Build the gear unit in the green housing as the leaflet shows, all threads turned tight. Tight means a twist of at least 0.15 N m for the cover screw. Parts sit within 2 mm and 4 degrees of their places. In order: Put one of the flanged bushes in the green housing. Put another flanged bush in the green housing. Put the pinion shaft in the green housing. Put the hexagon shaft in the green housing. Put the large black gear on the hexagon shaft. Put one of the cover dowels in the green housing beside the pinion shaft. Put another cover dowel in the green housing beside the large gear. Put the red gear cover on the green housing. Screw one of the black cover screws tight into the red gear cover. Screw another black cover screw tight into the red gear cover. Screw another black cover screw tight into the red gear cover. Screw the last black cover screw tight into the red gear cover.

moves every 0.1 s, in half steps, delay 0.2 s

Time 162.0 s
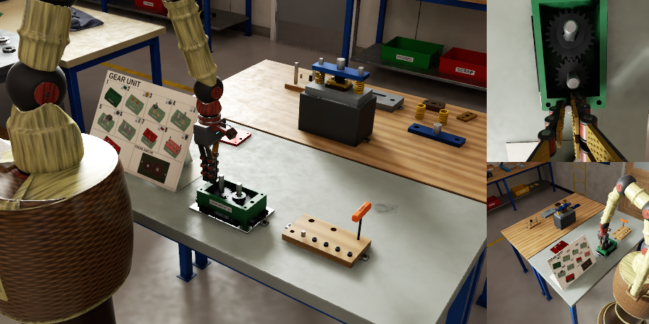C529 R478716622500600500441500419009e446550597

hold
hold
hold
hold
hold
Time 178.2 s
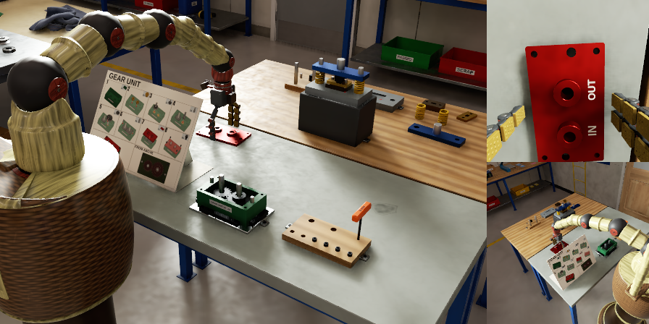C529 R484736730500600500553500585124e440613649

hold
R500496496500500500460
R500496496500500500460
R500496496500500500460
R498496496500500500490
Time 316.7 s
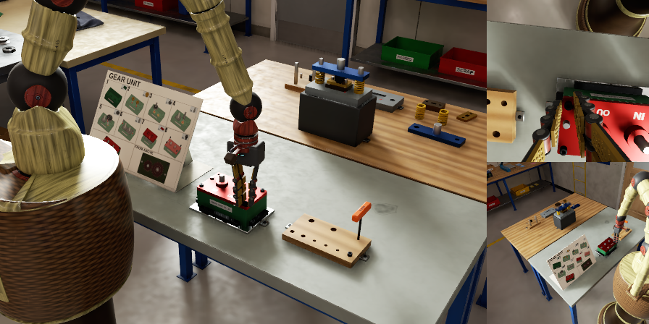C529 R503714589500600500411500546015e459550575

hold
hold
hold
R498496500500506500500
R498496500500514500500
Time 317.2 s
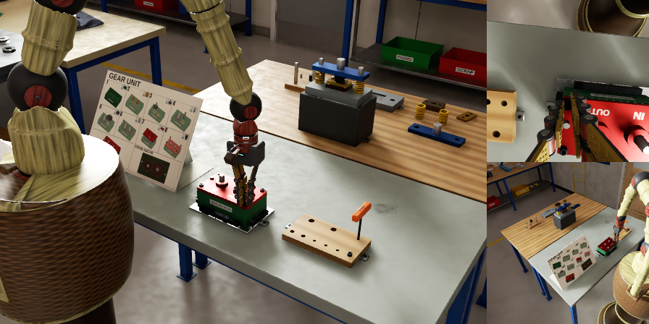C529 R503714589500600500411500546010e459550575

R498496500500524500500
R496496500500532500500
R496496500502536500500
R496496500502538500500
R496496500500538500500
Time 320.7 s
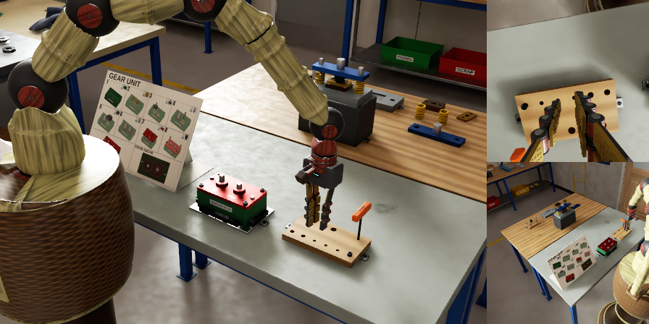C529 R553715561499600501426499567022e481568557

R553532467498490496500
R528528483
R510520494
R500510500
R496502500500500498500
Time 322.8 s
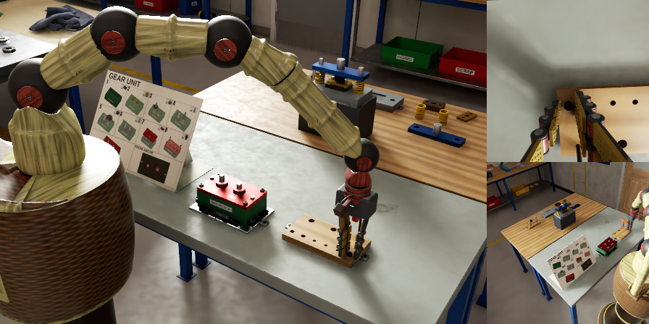C529 R571729551500600500419500559022e491590551

hold
hold
hold
hold
R496492500
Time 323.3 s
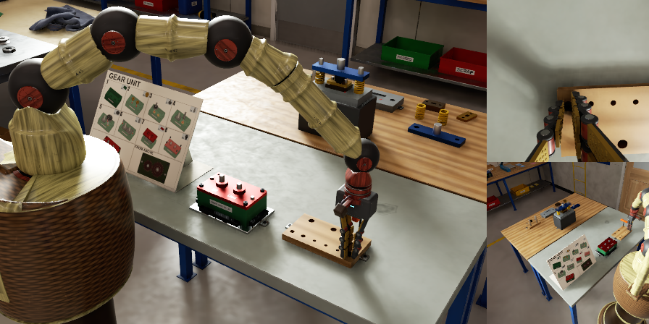C529 R571729551500600500419500559010e491590551

R496478500
R496458500
R498426500
R494402502
R482396514500498500500
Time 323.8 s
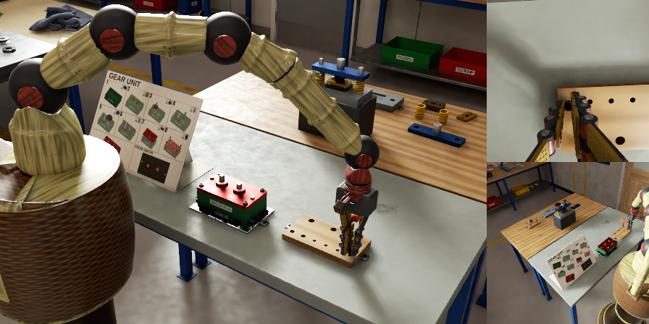C529 R571726551500600500419500559010e490587551

R461412529500494500500
R441436551500490502500
R424454566500488502500
R414472576500488502500
R412480578500488502500
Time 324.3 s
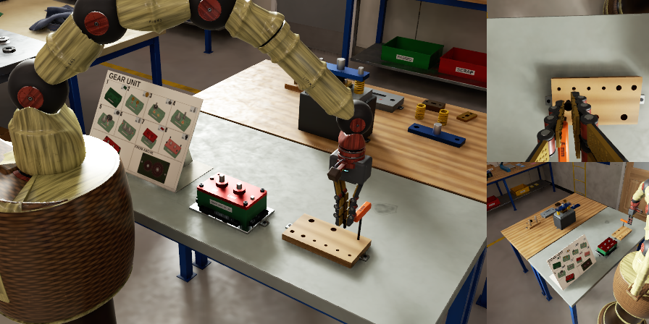C529 R565705556501600500417501556010e482568554

R410486576500486502500
R410490576502486502500
R410492576502486502500
R410494578502486502500
R410494578500486500500
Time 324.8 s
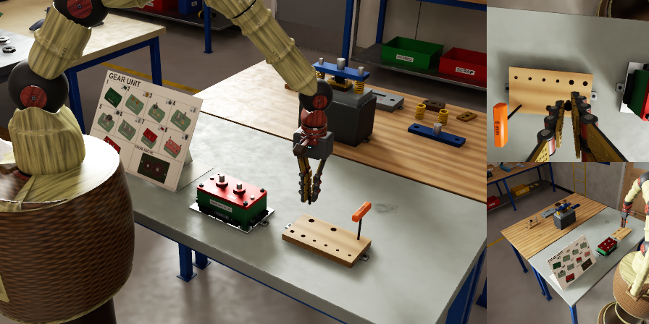C529 R543701575501600500412501547010e471554565

R410494578500488500500
R410494578502488502500
R410494576502486502500
R412494576502486502500
R410496576500486502500
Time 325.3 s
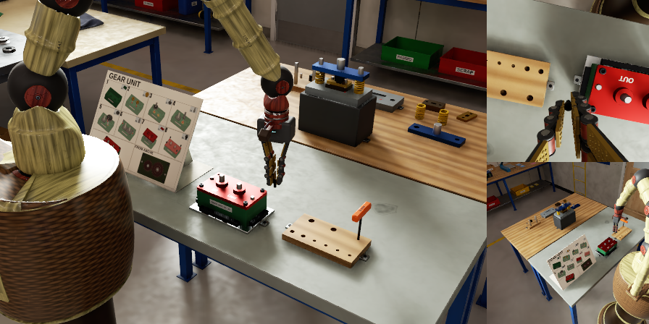C529 R521700595501600499407501536010e459547575

R412498578502486500500
R410502578502486500500
R410508576502488502500
R414514574502488502500
R429526564502488502500
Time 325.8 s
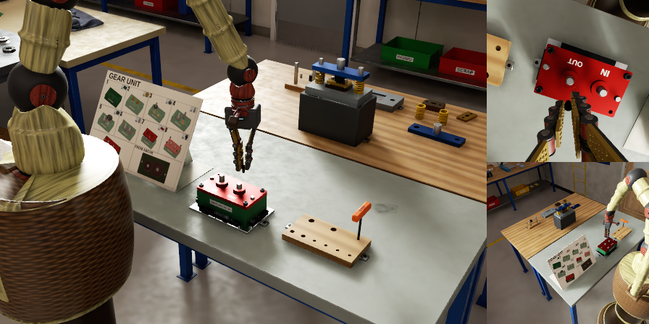C529 R500700614501600500403501525010e448542586

R443534549502490502500
R465534527
R484526512502498500500
R496516502
R498508500
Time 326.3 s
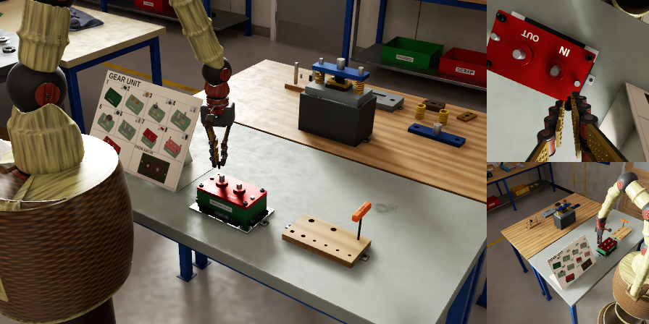C529 R483707628500600500401500516010e443545596

hold
R498500498
hold
hold
hold
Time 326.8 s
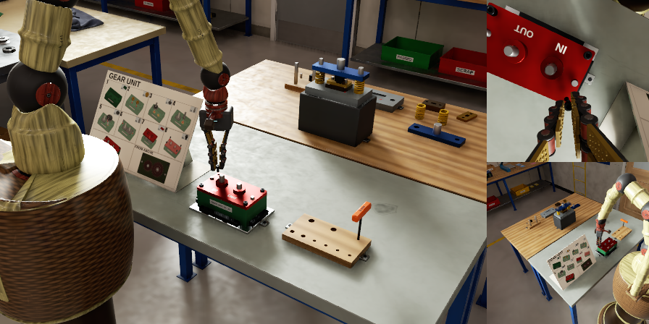C529 R483709629500600500401500516010e444547598

hold
hold
R502498498
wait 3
R498496496
R498498496
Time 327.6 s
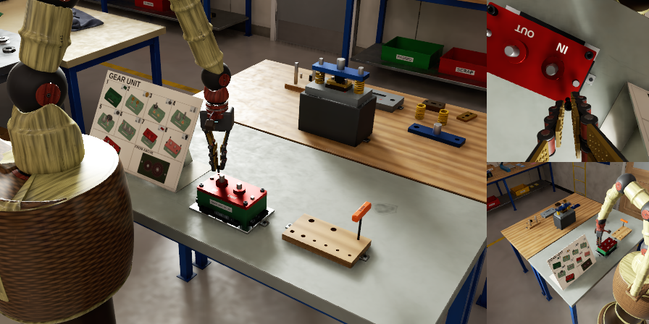C529 R483710629500600500401500516010e445547598

R500504496
R500508498
R500512498
R498514498
R498512498
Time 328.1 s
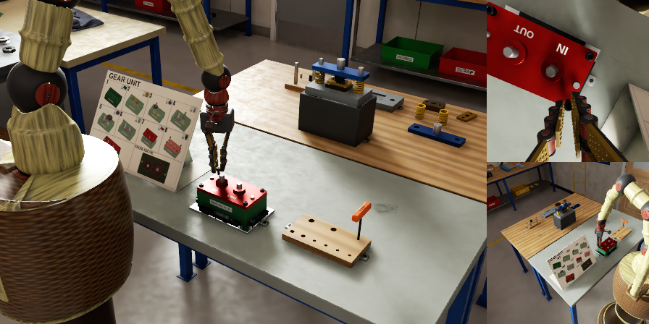C529 R483711629500600500401500516010e445548598

hold
hold
R498498500
hold
hold
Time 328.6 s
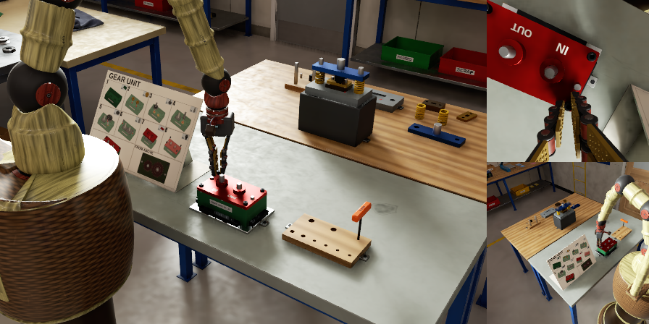C529 R483714628500600500401500516010e446550599

R500498498500544500500
R500498498500588500500
R500498498502612500500
R500498498502614500500
R500498496502614500500
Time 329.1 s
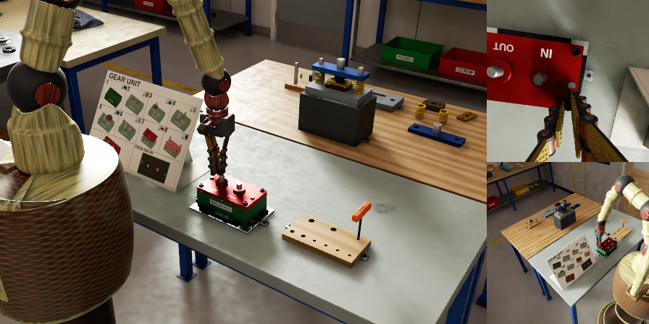C529 R483714628500600500414500552010e446550599

R500498496500614500500
R500498496502614500500
R500498496502614500500
R500498496502614500500
R500498496502614500500
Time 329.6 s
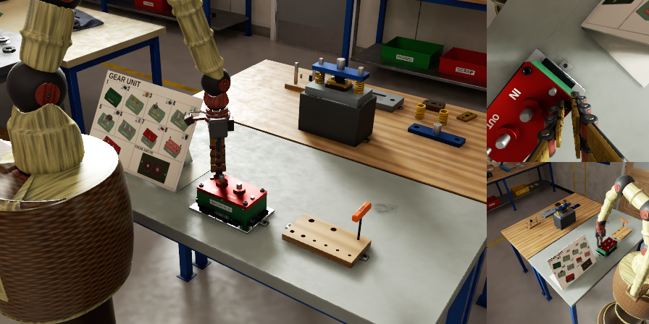C529 R483714628500600500496500600010e446550599

R500498496502614500500
R500498496502614500500
R500498496500614500500
R500498496500614500500
R498496496502614500500
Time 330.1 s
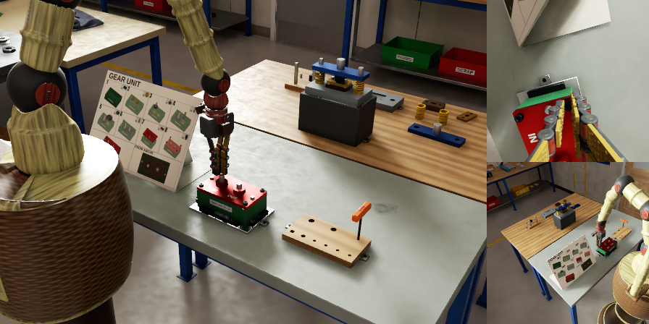C529 R483714628500600500581500558010e446550599

R498496496502614500500
R500496496502614500500
R500496496500608500510
R498496496500574500509
R498496496500528500500
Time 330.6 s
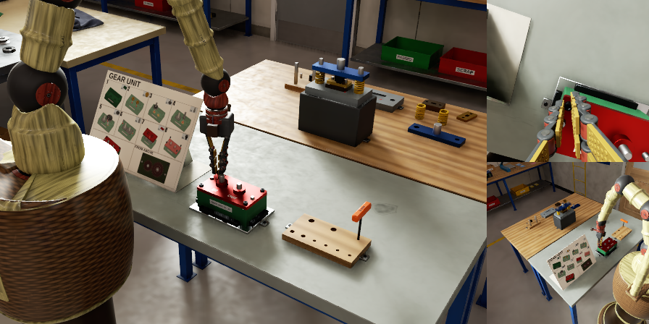C529 R483714629500600500593500464010e446550599

R498494496500464500500
R498492496500412500500
R500494498500384500500
R500496498498378500500
R500496498498376500500
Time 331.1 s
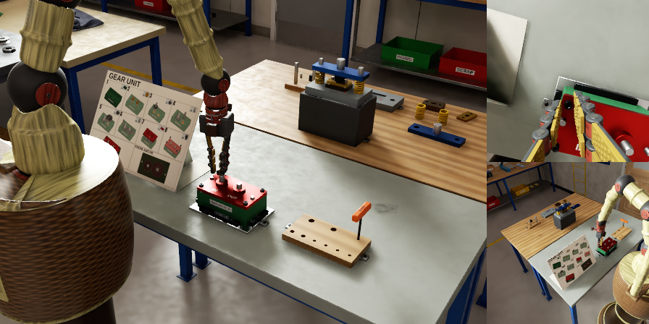C529 R483713628500600500598500479019e446550599

R500496498500376500500
R500498498500378500500
R500498498500378498500
R500496498500378498500
R500496498500378500500
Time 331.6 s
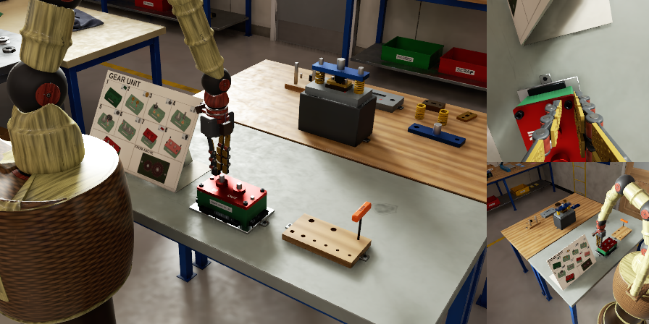C529 R483713628500600500566500575019e446550599

R500500498498378500500
R500502500498378500481
R498502500500378500500
R498498500500386500500
R498498498500424500500
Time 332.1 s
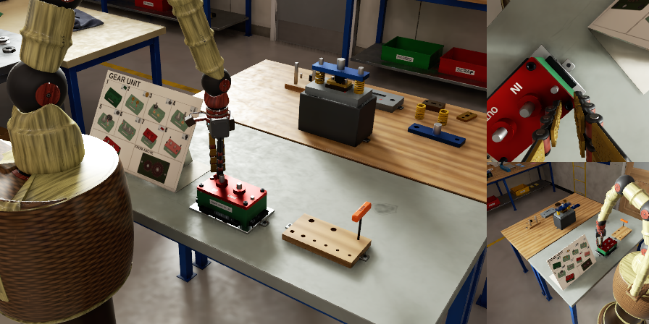C529 R483714628500600500466500594019e446550599

hold
hold
hold
hold
hold
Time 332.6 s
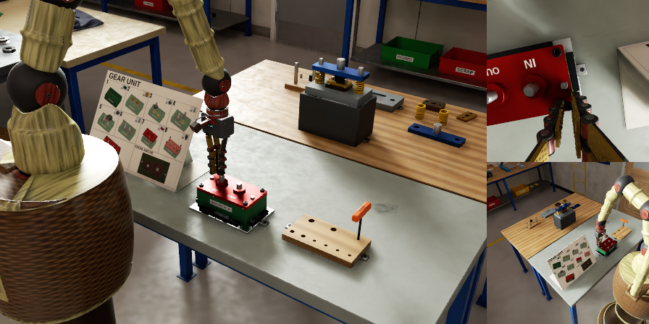C529 R483714628500600500429500571011e447550599

R500496496500546500500
R500496496500592500500
R498496496500618500500
R498496496502622500500
R498496496502622500500
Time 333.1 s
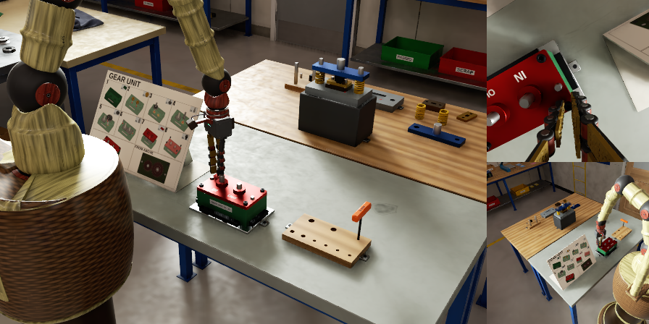C529 R483714628500600500462500593010e447550599

R498496496500622500500
R498496496500620500500
R498496496500620500500
R498496496502620500500
R498496496502622500500
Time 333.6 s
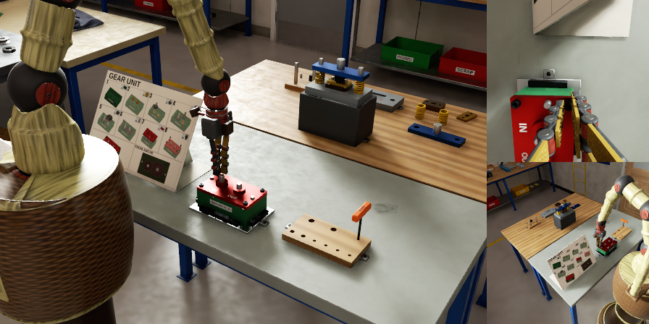C529 R483714628500600500562500579010e446550599

R498496496502622500500
R498496498500620502500
R498496498500620502500
R498496498500614502510
R498496496500578500509
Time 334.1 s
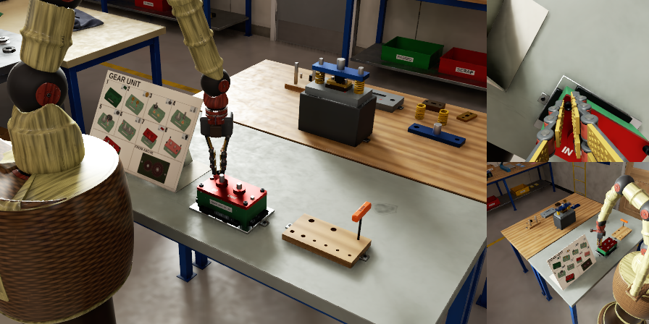C529 R483714628500600500599500486010e446550599

R498496496500530500500
R498494496500466500500
R500492496500414500500
R502494498500384500500
R500496498500378500500
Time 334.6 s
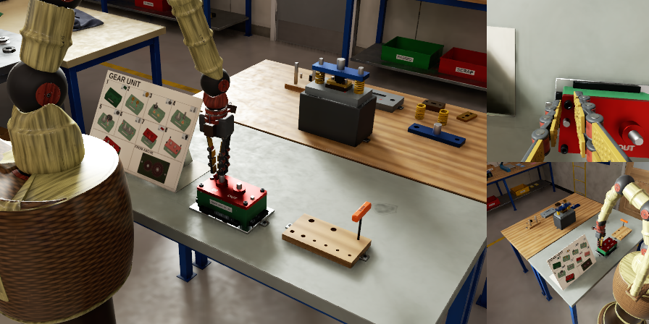C529 R483714628500600500591500459020e446550599

R500498500500378500500
R500496498500380500500
R500496498500380500500
R500496498500380498500
R500498498500378498500
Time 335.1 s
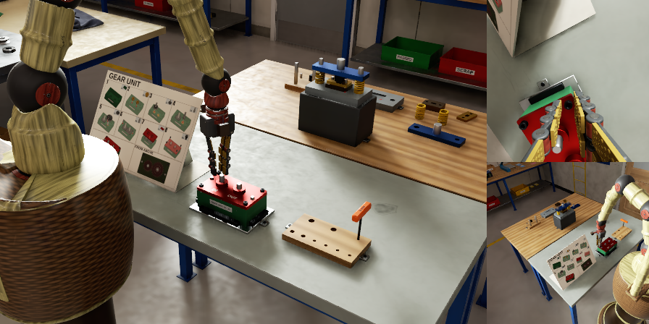C529 R483713628500600500581500558019e446550599

R498498498498378500500
R500496498498378500500
R500496500500380500500
R500500500500380500500
R498502500500386500481
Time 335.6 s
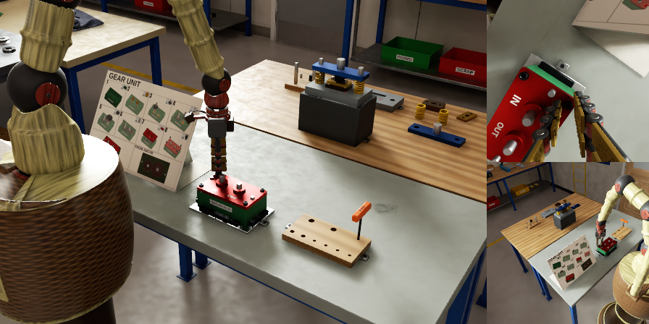C529 R483713628500600500489500599019e446550599

R498502498500422498500
R500498498500470498500
R498496498500536500500
R498496498500588500500
R500496496500618500500
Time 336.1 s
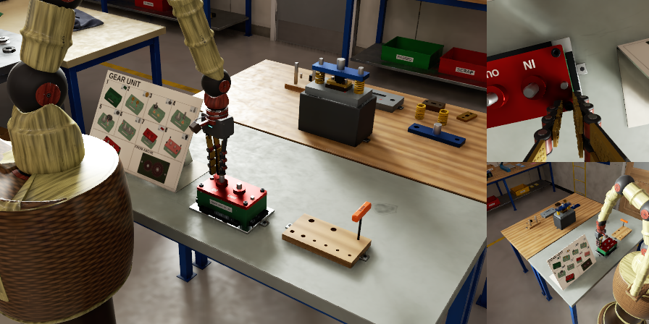C529 R483714628500600500433500574013e446550599

R500496496502622500500
R500496496502622500500
R498496496502622500500
R498496496500624500500
R500496496500624500500
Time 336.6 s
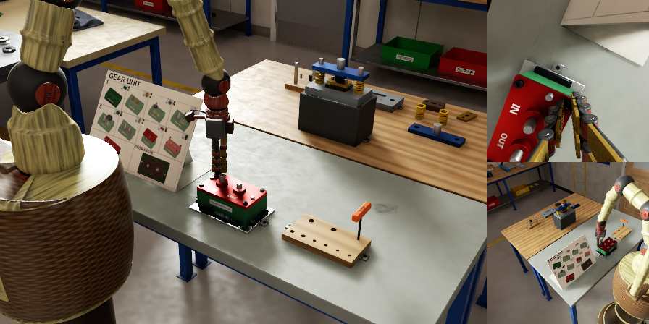C529 R483714628500600500525500597010e446550599

R498496496500622500500
R498496496500622500500
R498496496500622500500
R500496496502622500510
R500496496502622500509
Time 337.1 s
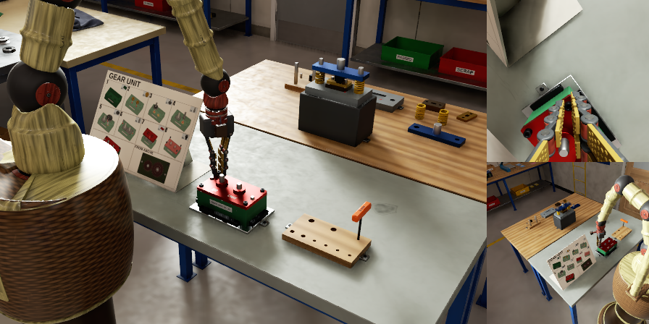C529 R483714628500600500597500525010e446550599

R500496496502616502500
R498496496500576502500
R498496496500532500500
hold
hold
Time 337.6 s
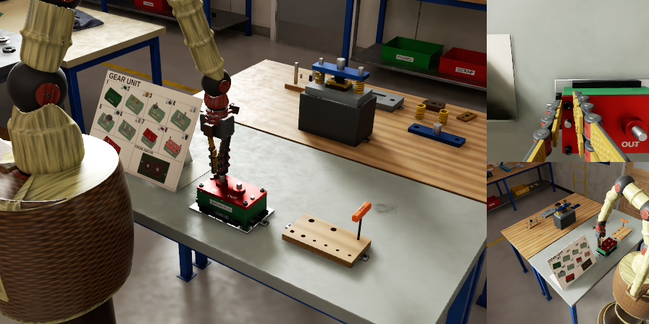C529 R483714628500600500582500443019e446550599

hold
hold
hold
R500494498500454500500
R500492498500406500500
R500494498500380500500
